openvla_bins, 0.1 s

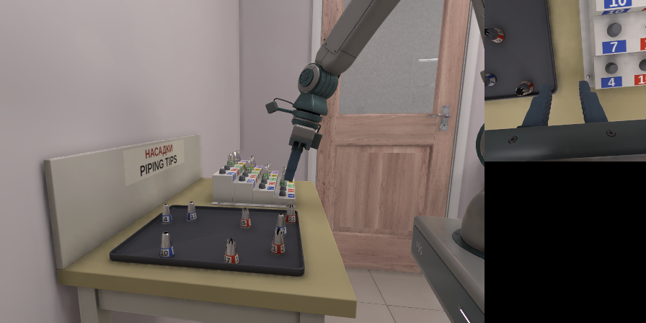R 115 31 654, -25 95 20, 18 -15 97, 33. Camera 233, -1 -99 -16

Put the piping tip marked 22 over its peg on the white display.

127 136 114 128 128 128 77
